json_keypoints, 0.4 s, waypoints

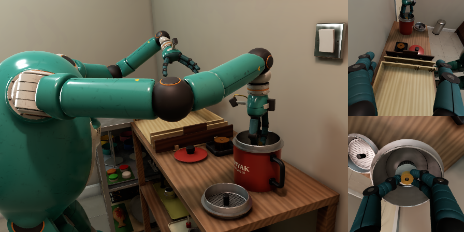R 598 -278 126, 0 0 -100, 71 71 0, 18, tips 0 -18 145, 12 17 146, -12 17 146. L 520 216 273, 12 -82 -56, -99 -16 2, 126, tips 0 75 145, 12 -74 147, -12 -74 147. Camera 188 -981 479, 22 93 -31, 96 -25 -7
{"right": {"points": [597.7, -277.9, 246.1, 584.5, -291.3, 126.1, 611.2, -264.6, 126.1], "thumb": [0.0, -17.8, 144.8], "index": [11.5, 16.9, 146.2], "middle": [-11.5, 17.4, 146.3]}, "left": {"points": [505.4, 314.4, 340.4, 447.7, 205.0, 273.9, 592.0, 227.8, 271.6], "thumb": [0.0, 75.1, 145.4], "index": [11.5, -74.1, 146.5], "middle": [-11.5, -74.1, 146.5]}}

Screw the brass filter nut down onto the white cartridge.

{"right": {"points": [597.0, -278.1, 244.4, 585.4, -277.2, 124.4, 609.0, -279.2, 124.4], "thumb": [0.0, -0.2, 137.0], "index": [11.5, 3.1, 141.4], "middle": [-11.5, 2.6, 140.6]}, "left": {"points": [505.4, 313.8, 340.2, 447.8, 204.3, 273.7, 592.0, 227.3, 271.3]}}
